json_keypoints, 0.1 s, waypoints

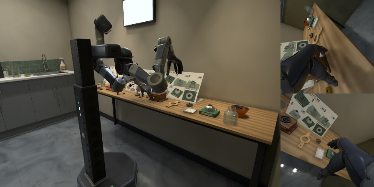R 381 -385 319, 0 0 -100, 100 0 0, 96, tips 15 -12 123, 21 106 124, 4 106 125, -13 107 122, -28 104 102. L 479 -14 40, 34 3 -94, -8 100 0, 96, tips 15 12 123, 24 -106 124, 7 -106 125, -10 -40 66, -21 -39 59. Base. Camera -517 -1046 473, 64 72 -27, 75 -67 -3
{"right": {"points": [381.6, -385.1, 438.6, 323.4, -384.8, 318.7, 439.4, -384.8, 318.5], "thumb": [15.0, -12.0, 123.1], "index": [21.1, 105.6, 124.2], "middle": [3.9, 106.3, 125.3], "ring": [-12.5, 106.7, 121.6], "little": [-28.1, 104.4, 102.2]}, "left": {"points": [437.9, -17.6, 153.0, 474.4, 43.4, 40.3, 483.3, -72.3, 40.3], "thumb": [15.0, 12.4, 122.9], "index": [23.6, -106.0, 124.2], "middle": [7.3, -105.9, 125.0], "ring": [-10.1, -40.5, 66.2], "little": [-21.2, -39.1, 59.3]}, "base": [0.0, 0.0, 0.000]}

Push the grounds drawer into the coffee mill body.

{"right": {"points": [381.5, -385.2, 438.6, 323.3, -385.1, 318.7, 439.3, -385.0, 318.6]}, "left": {"points": [430.8, -18.1, 158.0, 467.2, 43.0, 45.3, 476.4, -72.6, 45.3], "thumb": [15.0, 12.5, 123.1], "index": [23.6, -107.0, 124.2], "middle": [6.6, -106.1, 124.9], "ring": [-10.1, -40.6, 66.2], "little": [-20.9, -39.0, 59.3]}, "base": [-0.5, 0.6, 0.000]}
